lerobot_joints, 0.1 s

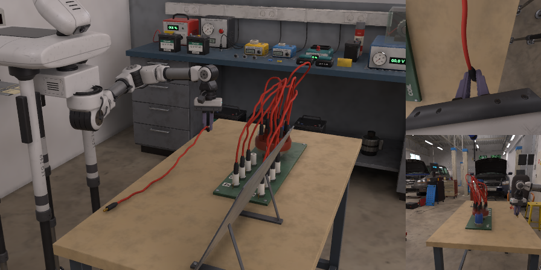R joints -97 101 80 102 73 95 65, 600 324 903, 3 -8 -100, -95 -30 -1, 14. Torso joints 519. Base. Camera 1331 -1377 1566, -38 86 -35, 91 41 0
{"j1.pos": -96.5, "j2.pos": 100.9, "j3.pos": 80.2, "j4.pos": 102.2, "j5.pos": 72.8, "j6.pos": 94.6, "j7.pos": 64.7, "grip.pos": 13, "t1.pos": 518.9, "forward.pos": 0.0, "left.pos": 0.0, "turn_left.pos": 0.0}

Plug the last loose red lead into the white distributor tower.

{"j1.pos": -94.7, "j2.pos": 99.0, "j3.pos": 78.2, "j4.pos": 96.6, "j5.pos": 67.9, "j6.pos": 93.6, "j7.pos": 61.0, "grip.pos": 0, "t1.pos": 518.9, "forward.pos": 0.0, "left.pos": 0.0, "turn_left.pos": 0.0}
